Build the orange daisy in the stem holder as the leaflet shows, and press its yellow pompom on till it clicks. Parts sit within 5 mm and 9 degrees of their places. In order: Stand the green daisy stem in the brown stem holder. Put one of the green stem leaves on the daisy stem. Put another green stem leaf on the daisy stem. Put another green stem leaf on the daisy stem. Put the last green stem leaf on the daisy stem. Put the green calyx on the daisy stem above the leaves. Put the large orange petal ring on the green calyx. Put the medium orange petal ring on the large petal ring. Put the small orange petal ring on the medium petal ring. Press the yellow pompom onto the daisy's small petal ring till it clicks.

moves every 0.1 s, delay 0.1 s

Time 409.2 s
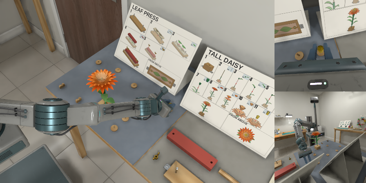C551 R543733421561559553566500425020e439658352

R492463500
R483460499
R474461499
R468461499
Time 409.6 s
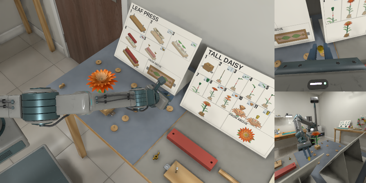C551 R534714421561559553566499425020e432642351

R465462498
R463463498
R462463499
R462463499
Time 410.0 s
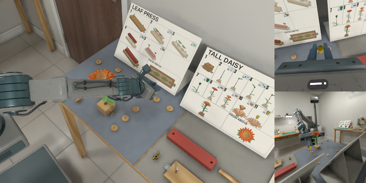C551 R518698420561559553566499425020e419624347

R462464499
R461465499
R460466499
R457468499
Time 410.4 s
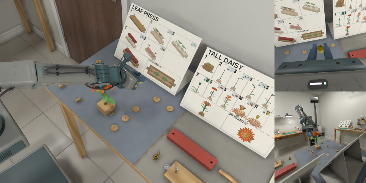C551 R500684420561559553566499425020e403609346

R456471500
R454476500
R451482500
R449490501
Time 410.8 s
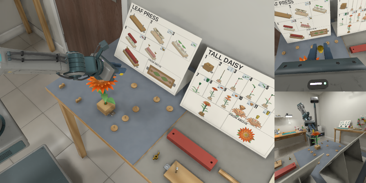C551 R480675420561560552566499425020e383599345

R451496502
R468500502
R485500501
hold
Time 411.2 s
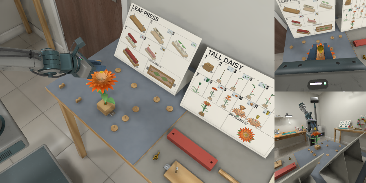C551 R468675420561560552566499425020e372595344

hold
hold
R500500500
R500502500
R500511500
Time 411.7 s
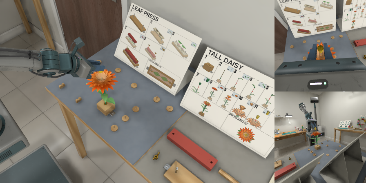C551 R468675420560560553566499425020e372596343

R500520500501500500500
R500520499
R499514499
R499510500
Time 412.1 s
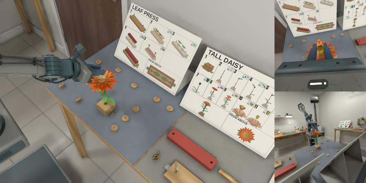C551 R468682420560559553566500425020e378599340

R499508502
R500506504e505500503
R499504505e504499505
R499504504500500499500e504500504
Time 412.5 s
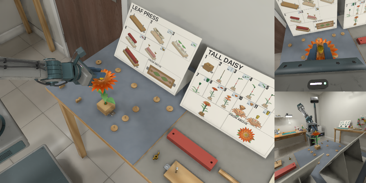C551 R468686422560559553566500425020e381599341

R500504502
R500504501
R500504500
R499503500
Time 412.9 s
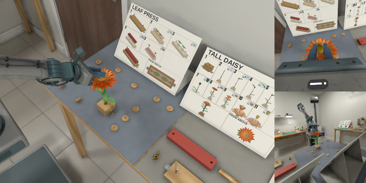C551 R468686422562558554566499425020e382600341

R500501500
R500501500
hold
R500501500500500501500
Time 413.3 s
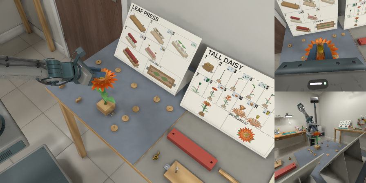C551 R468686422561558553566499425020e381599341

R500501500
R500501500500500501515
R500501500500500501505
hold
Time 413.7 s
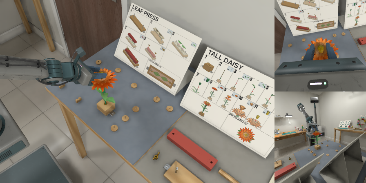C551 R468686422561559554566500425025e381599342

hold
hold
hold
hold
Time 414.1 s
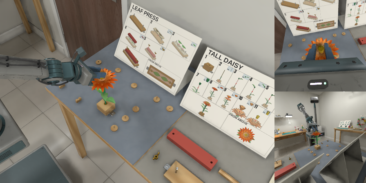C551 R468686422560559554566500425025e381599342

R499484499
R498467498
R494461495
R491462492
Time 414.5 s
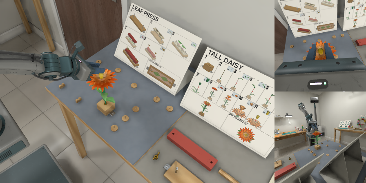C551 R466674421560559553566500425025e372596343

R488463488
R486465487500500499500
R490477491
R496489496
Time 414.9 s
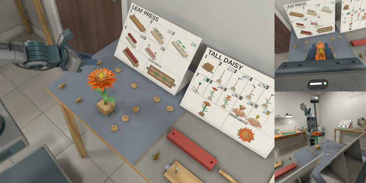C551 R461662416561559553566499425025e356593342

hold
hold
hold
hold
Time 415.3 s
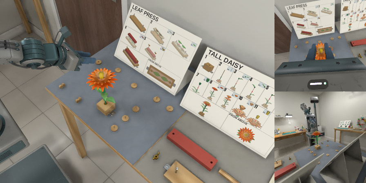C551 R461661416561559553566499425025e356593342

hold
hold
hold
hold
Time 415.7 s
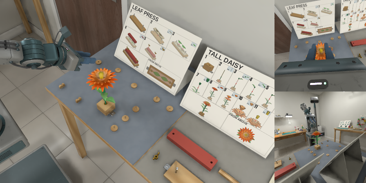C551 R461661416561559553566499425025e356593342

hold
hold
hold
hold
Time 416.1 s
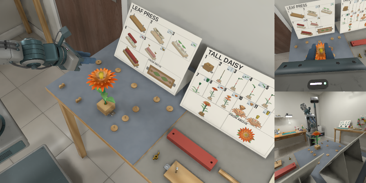C551 R461661416561559553566499425025e356593342

done
